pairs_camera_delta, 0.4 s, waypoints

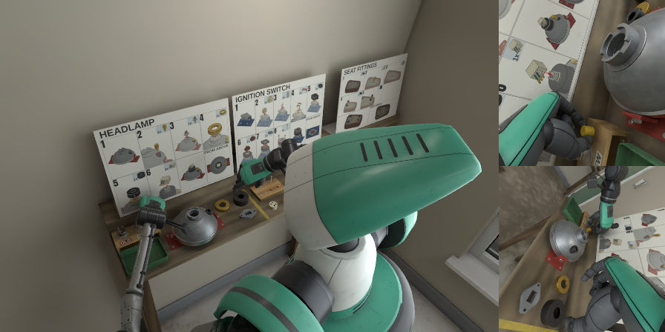R -10 74 1125, -22 45 86, -93 16 -32, 44, tips 15 7 124, 15 87 125, 6 44 74, -10 40 66, -22 39 60. L -324 177 1072, -46 56 69, -10 73 -67, 6, tips 15 -31 124, 16 -60 126, 6 -44 74, -10 -40 66, -22 -39 60. Base. Camera 901, 5 -77 -63

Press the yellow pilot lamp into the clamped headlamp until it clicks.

R: position x=+0 y=+0 z=-1 middle middle_x=+0 middle_y=+0 middle_z=+0 ring ring_x=+0 ring_y=+0 ring_z=-1 little little_x=+1 little_y=+0 little_z=-1 | L: position x=+10 y=-26 z=-20 rotation rx=-0.5 ry=-0.1 rz=-0.7 grip=-6 thumb thumb_x=+2 thumb_y=-22 thumb_z=-8 index index_x=+3 index_y=+21 index_z=-9 middle middle_x=+0 middle_y=+0 middle_z=-4 ring ring_x=+0 ring_y=+0 ring_z=-4 little little_x=+1 little_y=+0 little_z=-4 | base forward=+0 left=+0 turn_left=+0.1
